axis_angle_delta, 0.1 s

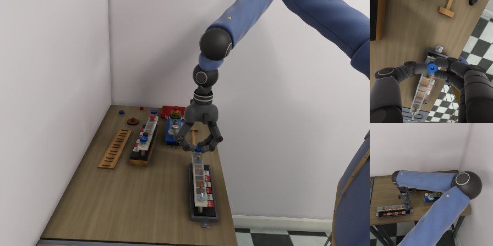R 607 -71 84, 0 0 -100, -72 -69 0, 12, tips 0 -19 158, 15 14 160, -15 17 160. Base. Camera 265 726 611, 40 -80 -45, -87 -48 8

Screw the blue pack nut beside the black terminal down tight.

position: 0.0 0.1 0.0; rotation: -0.02 -0.01 -1.00 23.3; gripper: 0.0; thumb: 0.0 0.6 -0.3; index: 0.0 -0.4 -0.2; middle: 0.0 -0.8 -0.4
base: 0.0 0.0 0.0
